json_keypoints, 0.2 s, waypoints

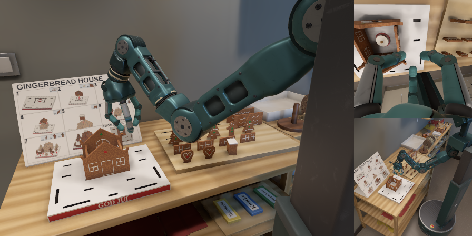R 380 399 154, 4 -16 -99, -16 -98 15, 34, tips 0 -25 152, 22 13 152, -21 12 152. Base. Camera -325 243 448, 93 0 -36, -1 -100 -2
{"arm": {"points": [374.7, 418.2, 272.8, 384.0, 425.5, 150.4, 375.1, 373.2, 158.3], "thumb": [0.0, -25.4, 152.5], "index": [21.9, 12.6, 152.1], "middle": [-21.5, 12.4, 152.2]}, "base": [0.0, 0.0, 0.000]}

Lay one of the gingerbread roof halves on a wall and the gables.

{"arm": {"points": [406.8, 366.5, 269.3, 421.2, 373.4, 147.4, 411.4, 321.3, 155.1], "thumb": [0.0, -24.9, 152.4], "index": [22.0, 12.7, 152.0], "middle": [-21.4, 12.9, 152.1]}, "base": [-0.1, 0.0, 0.000]}
